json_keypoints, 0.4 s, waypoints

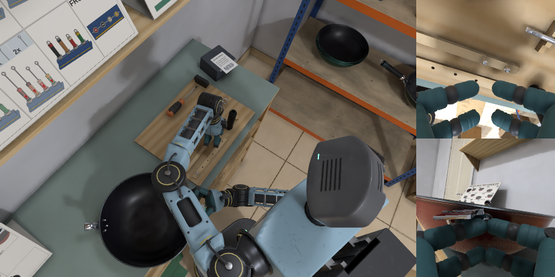R 308 170 61, 31 90 31, 92 -37 16, 0, tips 19 -7 110, 19 8 110, -19 6 110, -19 -7 112. L 465 -72 61, -16 -13 -98, 62 -78 0, 12, tips 18 14 109, 19 -14 109, -19 -14 109, -19 14 109. Base. Camera 105 348 1090, 32 -34 -88, -60 -80 9
{"right": {"points": [271.0, 61.7, 24.1, 298.6, 173.3, 59.9, 316.9, 165.9, 63.1], "thumb": [18.6, -6.7, 109.6], "index": [18.6, 8.3, 109.7], "middle": [-18.6, 6.3, 110.4], "ring": [-18.6, -6.6, 112.2]}, "left": {"points": [484.9, -57.2, 178.9, 475.1, -84.9, 61.5, 455.4, -60.0, 61.5], "thumb": [18.3, 13.8, 109.2], "index": [18.6, -14.1, 108.6], "middle": [-18.6, -13.7, 108.7], "ring": [-18.6, 14.3, 109.2]}, "base": [0.0, 0.0, 0.000]}

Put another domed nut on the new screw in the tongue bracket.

{"right": {"points": [271.0, 61.6, 24.3, 298.6, 173.3, 60.0, 316.9, 165.9, 63.2], "thumb": [18.6, -3.0, 107.2], "index": [18.6, 2.2, 105.4], "middle": [-18.6, 3.8, 108.8], "ring": [-18.6, -4.5, 111.2]}, "left": {"points": [484.0, -54.8, 147.1, 478.6, -84.2, 29.8, 455.6, -62.0, 29.6], "thumb": [18.3, 14.4, 108.6], "index": [18.6, -14.4, 108.8], "middle": [-18.6, -14.0, 108.9], "ring": [-18.6, 14.3, 108.7]}, "base": [0.0, -0.1, 0.000]}
